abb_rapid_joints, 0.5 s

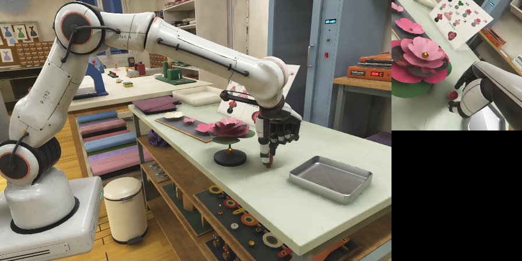R joints 13 29 84 24 61 -95, 725 -21 45, -1 1 -100, 71 71 0, 25, tips 21 34 177, 21 99 178, 9 62 105, -14 57 93, -30 56 84. Torso joints 405. Base. Camera 364 -680 398, 19 92 -34, 97 -22 -6
MoveAbsJ [12.7,29.5,83.9,23.8,61.4,-95.3], vmax, fine, tool0;
g_MoveTo 24.8;
Set_thumb [21.2,34.3,176.7];
Set_index [21.2,99.1,178.4];
Set_middle [9.1,61.7,104.8];
Set_ring [-13.8,56.7,92.8];
Set_little [-30.4,56.1,84.0];
Set_torso [405.0];
Set_base [0.0,0.0,0.0];

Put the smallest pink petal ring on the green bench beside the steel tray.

MoveAbsJ [12.0,25.6,78.7,16.9,74.1,-104.9], vmax, fine, tool0;
g_MoveTo 29.5;
Set_thumb [21.1,32.0,176.8];
Set_index [21.4,101.4,178.4];
Set_middle [9.0,61.9,105.3];
Set_ring [-13.9,56.9,93.3];
Set_little [-29.6,55.4,84.4];
Set_base [0.0,-0.1,0.0];
